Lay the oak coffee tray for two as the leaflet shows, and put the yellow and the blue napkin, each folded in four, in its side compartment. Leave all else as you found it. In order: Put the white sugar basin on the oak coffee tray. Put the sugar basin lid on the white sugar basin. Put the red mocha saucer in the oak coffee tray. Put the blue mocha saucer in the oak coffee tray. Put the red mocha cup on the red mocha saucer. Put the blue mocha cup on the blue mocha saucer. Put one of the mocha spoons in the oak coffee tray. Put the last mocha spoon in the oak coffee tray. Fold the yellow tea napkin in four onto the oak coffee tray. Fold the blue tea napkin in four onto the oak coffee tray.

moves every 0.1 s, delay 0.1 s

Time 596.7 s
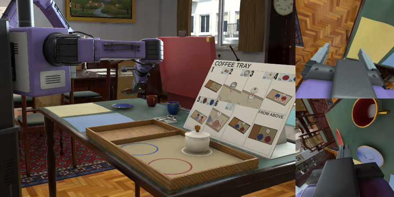C510 R486559684469571564532571437004e507507566 L396546709500600500558500419094e370441647

R503501437500477501500
R504499437500478501500
R504501436500478501500
R504500436500478500500
R505500436499477500500
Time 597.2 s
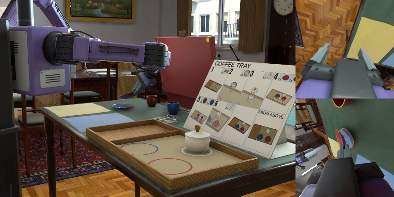C510 R488559654449571549552571452004e508510544 L396546709500600500558500419094e371441647

R505500436499477500500e495500466
R505500436499477501500e494501469
R505500436500478501500
R506500436500478501500
R506501435500478500500
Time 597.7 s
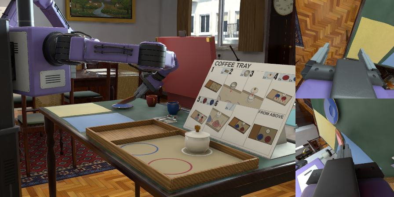C510 R491559624435571528565571473004e505509528 L396546709500600500559500419094e370441646

R506500434499478500500
R508500434499480500500
R510500434499482501500
R511500435500484501500
R512500435500486501500
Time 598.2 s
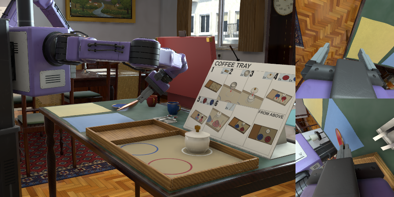C510 R495559594430571508571570493004e499507514 L396546709500600500559500419094e370441647

R514501436499488500500
R515501437499490500500
R516500437499492500500
R516500437500493501500
R517500437500495501500e480492479 Le500500500
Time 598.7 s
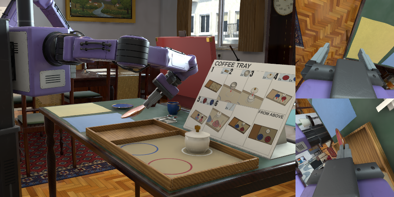C510 R502559564430571497571570504004e490505501 L396546709500600500559500419094e370441647

R517501438499495500500
R518500438499495500500
R518500438499495500500
R517500438499496500500
R517501438499496500500e490487493
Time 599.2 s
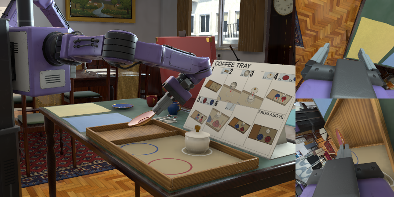C510 R511559536430571492570571509004e482501494 L396546709500600500559500419094e370441647

R517501438500496500500e494481497
R518500438500496500500e497481500
R518500438500496500500e499484502
R517500438499495500500e502488504
R517500437499495500500e505490506
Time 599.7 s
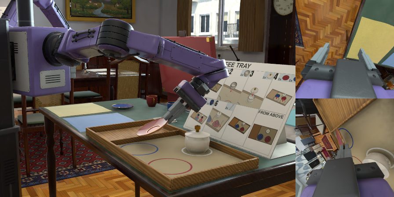C510 R519559507430571488569571514004e481494494 L396546709500600500558500419094e370441646

R517500437499496499500e509495507
R518501438499496499500e510502508
R517502440499496499500
R515505447499496500500
R512508456499496500500
